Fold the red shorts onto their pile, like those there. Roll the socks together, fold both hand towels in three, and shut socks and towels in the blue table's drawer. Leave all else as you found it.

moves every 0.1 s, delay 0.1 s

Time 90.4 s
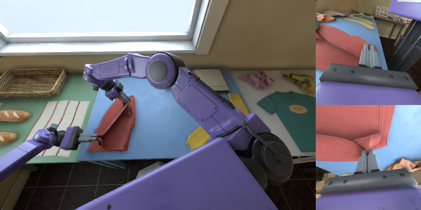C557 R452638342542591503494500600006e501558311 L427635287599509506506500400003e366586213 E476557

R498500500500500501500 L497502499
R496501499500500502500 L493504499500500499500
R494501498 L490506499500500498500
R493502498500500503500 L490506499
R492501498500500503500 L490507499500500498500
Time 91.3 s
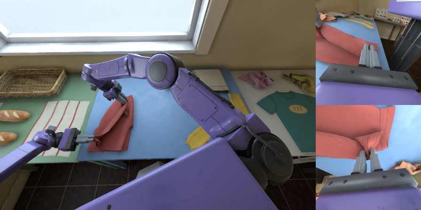C557 R449639341537593502495500600028e501559311 L422638287600506506506499400003e367588214 E476557

R495498500500500503515 L491504499
R495498499500500503500 L491504500500500499500
R495498500500500504515 L491504500500500499500
R495497500 L491504500
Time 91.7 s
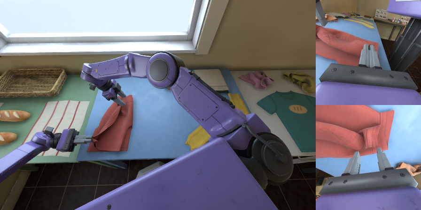C557 R447638341534594502495500600058e502558311 L419640287600505506506500400003e367588215 E476557

R496496500500500504500 L492504499
R497492501499500505500 L494503499
R498487502499500508500
R498478504499500511500
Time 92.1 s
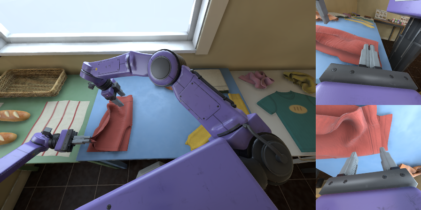C557 R446637341531595502494499600060e503557312 L417641286600504506506500400003e367589215 E476557

R498471505499500515500e530472512
R498465506499500517500
R498463506499500518500
R498467505499500516500
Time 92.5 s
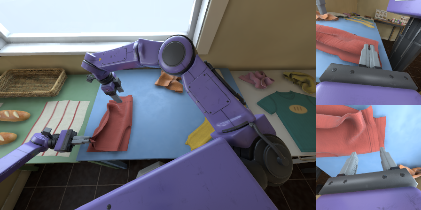C557 R445628342515599501495500600060e514547316 L416641286600504506506500400003e367589215 E476557

R498474504499500513500
R498484502499500508500
R499492501
L500500500
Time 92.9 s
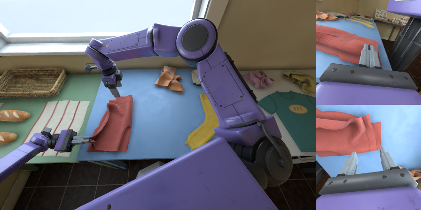C557 R444620344502600500494500600060e520544318 L416641286600504506506500400003e367589215 E476557

hold
hold
hold
R497503500500500501500
R493507500500500502500
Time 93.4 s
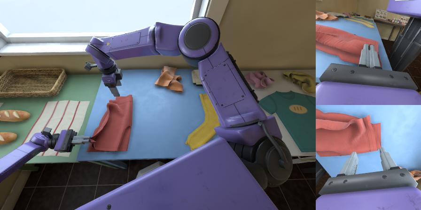C557 R444620344500600500495500600060e521544318 L416641286600504506506500400003e367589215 E476557

R488512500500500503500
R483516500500500504497
R479519501500500505500
R477522500500500505500
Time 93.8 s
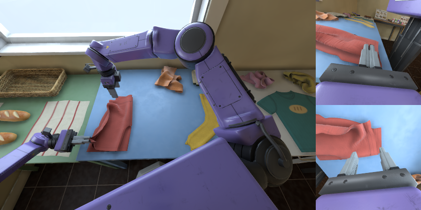C557 R439624344497600500495500600057e518548319 L416641286600504506506500400003e367589215 E476557

R475523501500500506500
R475524500500500506500
R475523500500500506500
R478520500500500505500
